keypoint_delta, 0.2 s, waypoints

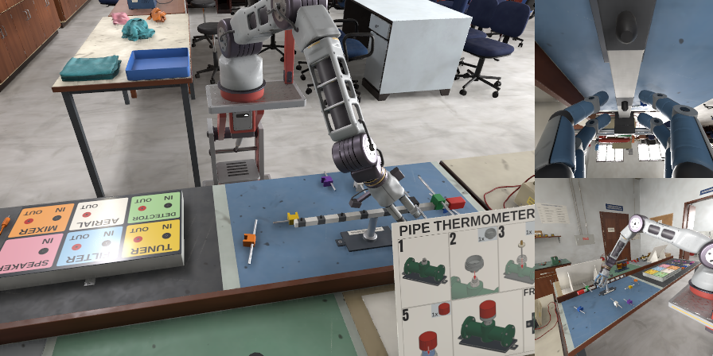R 350 633 736, 63 76 13, -20 0 98, 42, tips 18 -29 147, 18 29 147, -18 28 146, -18 -28 146. Base. Camera 681, 0 59 81, 100 0 0

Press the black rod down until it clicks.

R492493499499500504501500496t500500500i500500500m500501501r500500500 B500500500
